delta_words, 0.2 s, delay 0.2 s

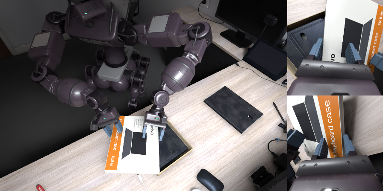R -136 754 404, 41 79 -47, -90 42 -9, 46. L 35 745 374, -19 68 -71, -98 -17 11, 65. Camera 844, 0 78 63, 100 0 0

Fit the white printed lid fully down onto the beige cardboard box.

R right 32 up 1 near 1 tipnear 13 ccw 14 tipright 2 close 1 L right 22 down 1 away 31 ccw 13 tipleft 2 close 1
